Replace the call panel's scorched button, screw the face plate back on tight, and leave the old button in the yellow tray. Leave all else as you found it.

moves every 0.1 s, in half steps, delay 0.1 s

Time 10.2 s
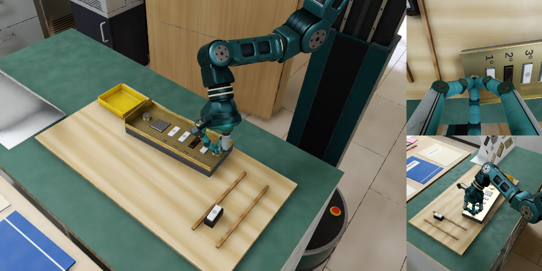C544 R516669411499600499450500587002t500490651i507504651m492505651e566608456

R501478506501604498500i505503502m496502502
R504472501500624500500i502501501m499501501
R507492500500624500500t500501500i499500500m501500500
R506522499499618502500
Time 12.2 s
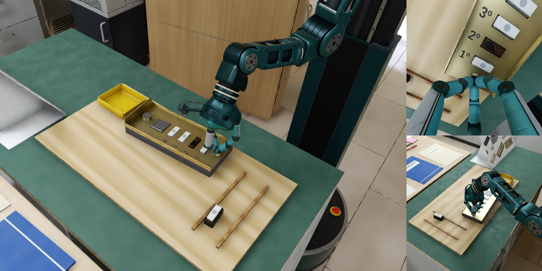C544 R516669411499600500548500588003t500490652i508505652m491505652e579613461

R503526502501378498500t500498501
R503526502501372498500i503502501
R502524504502372497500t500497502m498501502
R502510504502440497500i503502502m497502502
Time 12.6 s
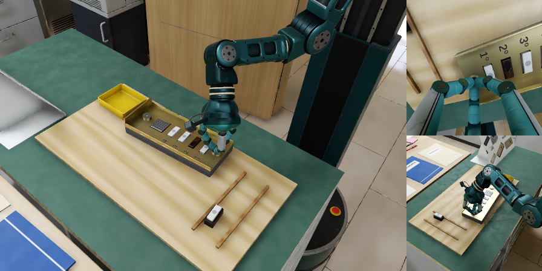C544 R516669411498600499468500595002t500491651i508505651m492505651e567608456

R501490506502536497500
R501476506502604497500t500496502i503502502m496502502
R504470501498622499500t500498501i501501501m499501501
R506476499497590501500t500501500i499500500m501500500
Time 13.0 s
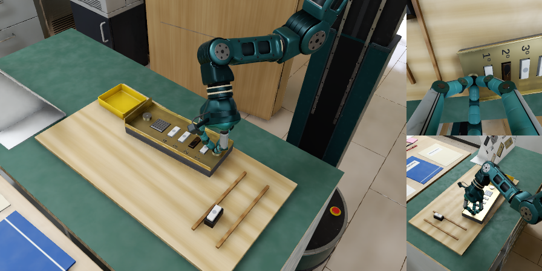C544 R515666411500600501495499600009t500487653i511506653m489506653e575612460

R504488498499542502500
Rt500501499i499499499
hold
hold
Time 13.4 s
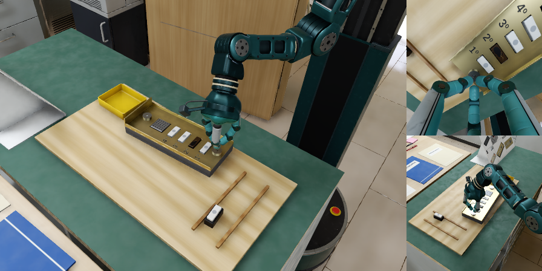C544 R516664411500600500524500597007t500489653i510506653m490506653e577613460

hold
R504500501
R506500502
hold
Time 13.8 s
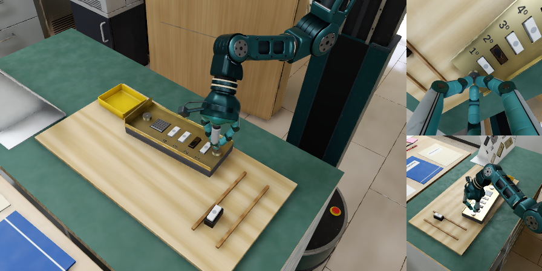C544 R516664411500600500524500597006t500488652i510506652m490506653e578613460

hold
hold
hold
R500520500500548500500
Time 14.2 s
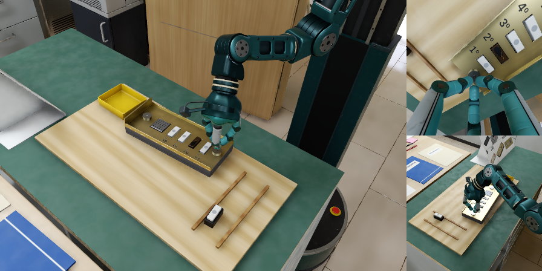C544 R516664411500600501524500597006t500488652i510506652m490506653e578613460

R498540499498586499500
R501542498497538501500
R500530500499454502500
R501526503502400501500
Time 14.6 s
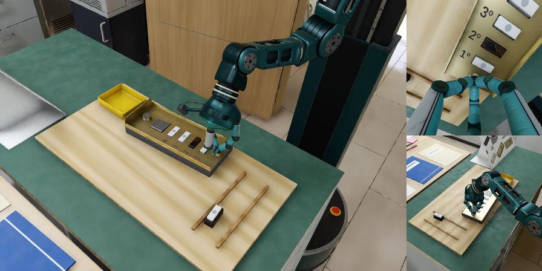C544 R516669411500600499549501587004t500489652i509505652m491505652e580613461

R499526502503380499500t500499501
R499526502502372497500t500502500i498499499m503499499
R501524503502372497500t500505498i493496496m507496496
R502510504502432497500t500508496i489494493m511494493
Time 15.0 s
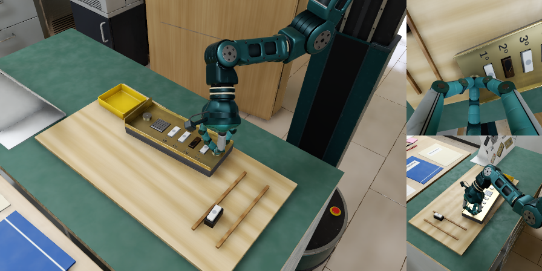C544 R515669410499600499469501595000t500491651i507504651m493504651e567608456

R503490507502528497500t500504498i493496496m507496496
R501476506501600498500t500501500i497498499m503498499
R503470502500624500500i496498498m504498498
R504490501500624500500t500503499i495497497m506497497
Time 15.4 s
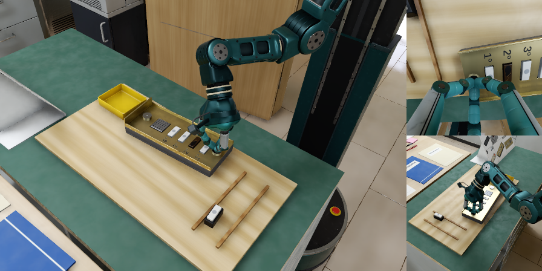C544 R515666411500600500493500600000t500492651i507504651m493504651e575612460

R503520499499620502500t500497502i503502502m497502502
R499536497499576502500
R499532497499492502500
R500524500502422501500
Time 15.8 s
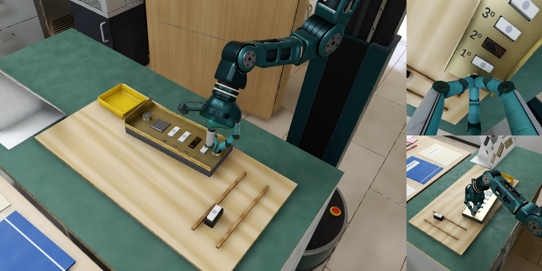C544 R516669411500600499554501584002t500491651i508505651m492505652e580614461

R502526504503386499500
R501526503503374499500t500497502
R501526503502370497500t500496502i503502502m498501502
R501520503502392497500m497502502
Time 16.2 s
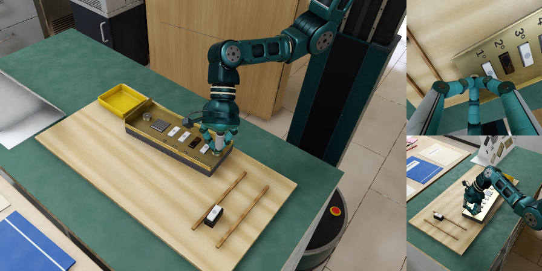C544 R516669411498600499480500598001t500491651i508505651m492505651e569609457

R502502504502478497500t500495503m497502503
R501484506502568497500t500495503i504502503
R502474504501616498500t500495502i504502502m497502502
R504478501500624500500t500499500i501500500m499500500
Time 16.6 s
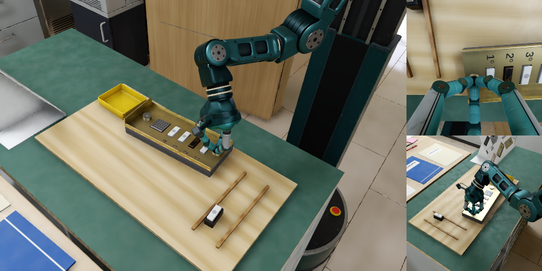C544 R515668411500600501471499596007t500488653i510506653m490506653e570610458

R506506499499622502500t500502499i499499499m501500499
R504530498499608502500
R499536497499534502500
R498530499500450500500
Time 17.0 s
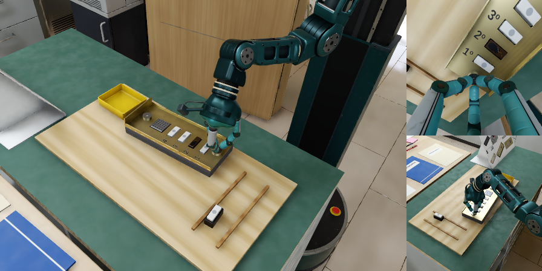C544 R516668411500600500557500582006t500489653i510506652m490506653e581614461

R501526503503398499500
R502526504503378499500
R502526504502372497500
R502526504502370497500t500497502m498501502
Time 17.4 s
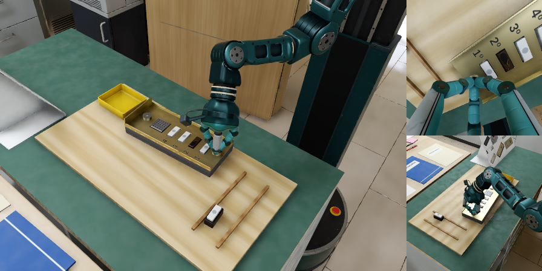C544 R516669411498600499491501600002t500491651i508505651m492505651e571610458

R502512504502432497500i503502502
R501492506502528497500t500496503m497502503
R501478506502598497500i504502502
R503474502498622499500i502501501m498501501
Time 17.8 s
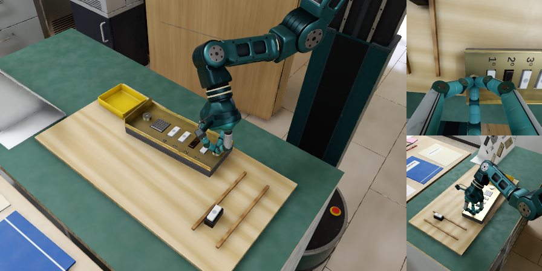C544 R515668411500600501471499596007t500488653i510506653m490506653e571610458

R507490500499624502500t500501499i499500500m500500499
R506520499499620502500m501499499
R502536497499576502500
R499534497500492500500
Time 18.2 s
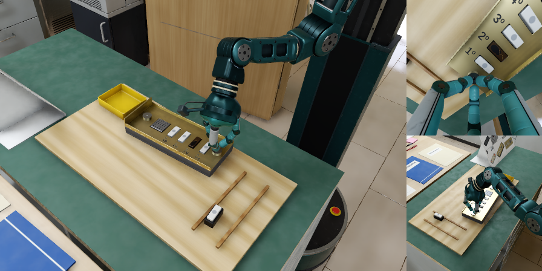C544 R516668411500600500552500585007t500488653i510506653m490506653e581614461

R500526500501420498500
R501526503501384498500
R501526503501374498500i502501501
R501526503504370498500i503502501m498501501
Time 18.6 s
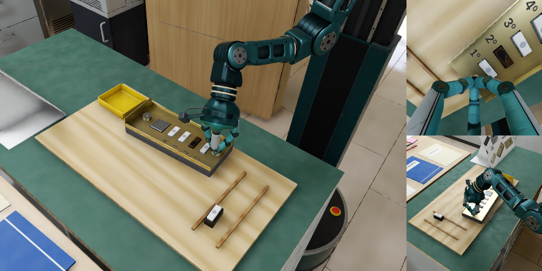C544 R516669411499600499502501600002t500490651i507504651m492505651e573611459

R502520504502392497500t500497502i504502502m497502502
R502502504502478497500
R501484506502568497500i504502503
R502476504501616498500t500497502i504502502m497502502
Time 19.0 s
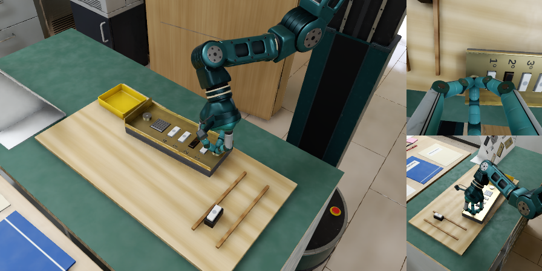C544 R515668411500600500462500592005t500489652i510506652m490506652e570610458

R504478501498624499500t500499500i501500500m500500501
R507504500499622502500t500501499i499499499m501500499
R504530498499608502500
R499536497499536502500
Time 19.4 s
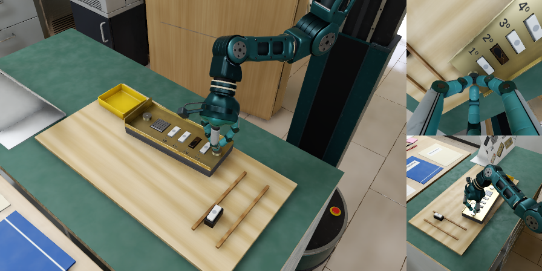C544 R516667412500600500545500590008t500488653i511506653m490506653e581614461

R498530499500452500500
R502526501503398499500t500499501
R503526502501378498500m499501502
R503526502502370497500t500497502
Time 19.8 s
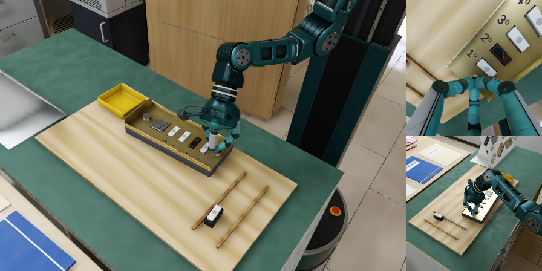C544 R515669411498600500514501599002t500491651i508505651m491505651e574612459

R502524504502370497500i503502502
R502512504502432497500t500496503
R502492504502528497500i504502503m497502503
R502478504502598497500t500496503
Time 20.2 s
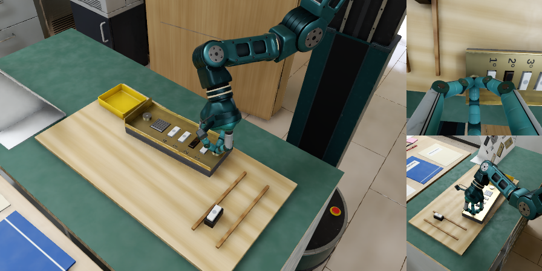C544 R516668411499600500454500589003t500490652i509505652m492505652e568609457

R503470502498622499500i501501501m498501501
R504474501497596501500t500501499i499500499m500500499
R504488498497548501500
hold
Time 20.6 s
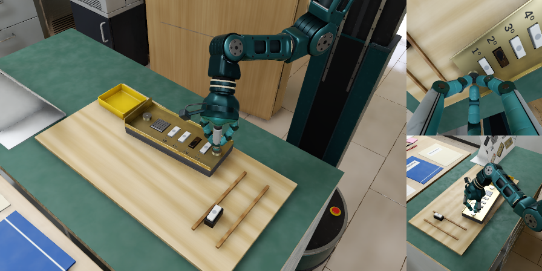C544 R516663411500600499523501597008t500488653i511506653m490506653e577613460

Rm501500500
hold
hold
R503520502502546501500
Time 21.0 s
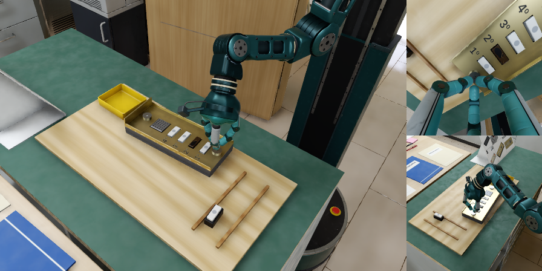C544 R516664411500600499525501597007t500488653i510506653m490506653e578613460

R505538503504584501500
R504540501502536501500
R501528498499452502500
R502526501500398500500
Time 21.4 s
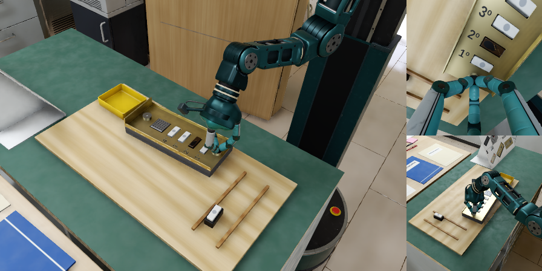C544 R516668411499600500549500587004t500490652i509505652m491505652e580613461

R499526502503378499500
R499526502504372498500m498501501
R501524503502372497500
R503512502502434497500t500497502i502501502m497502502
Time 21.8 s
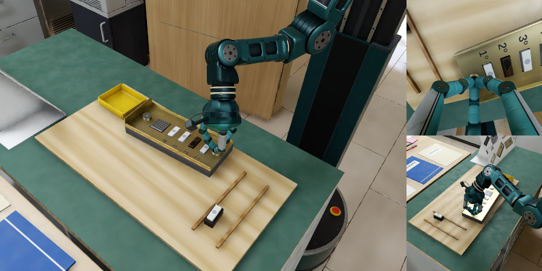C544 R516669411498600500468499595002t500491651i508505651m492505651e568609457

R502490504502530497500t500496502
R502478504501598498500t500496503i503502502m496502503
R502472501500622500500t500498501i502501501m498501501
R504490501499624502500t500501500i500500499m501500500
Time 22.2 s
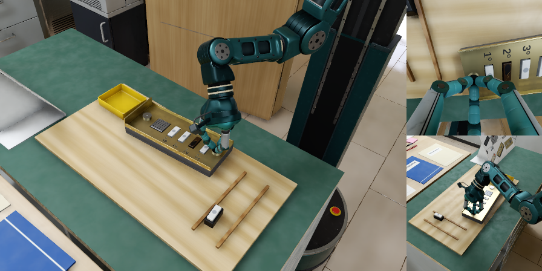C544 R516666412500600501492499600008t500487653i510506653m489506653e575612459

R504520498499620502500m501499499
R501536498499576502500t500501499
R499532497499492502500
R499526502500422500500
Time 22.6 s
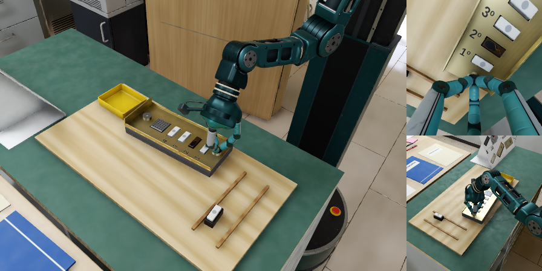C544 R516668411500600500554500584004t500490652i510506652m491505652e581614461

R501526503503386499500
R501524503503374499500t500497502i501501502
R501524503503370499500
R501520503502392497500m498501502
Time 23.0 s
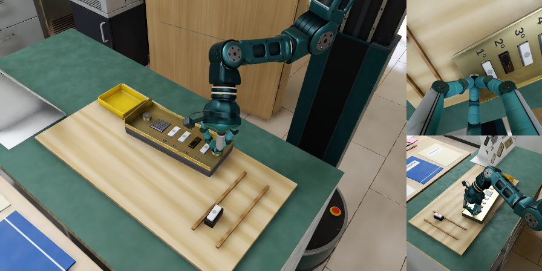C544 R516669411498600500480500598002t500491651i508505651m492505651e570610458

R501500503502478497500t500496503
R499484504502568497500i503502502m497502503
R501474503499616497500t500496502i503502502
R504478501498624499500t500499500i501500500m499500500
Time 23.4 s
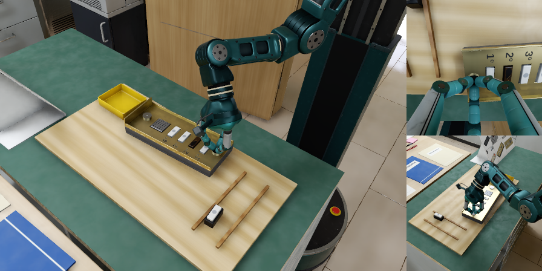C544 R516668411499600501471499596007t500488653i510506653m490506653e570610458

R507506500499622502500t500501499m501499499
R504530498499608502500t500502499
R499536497499536502500
R498528499502452501500
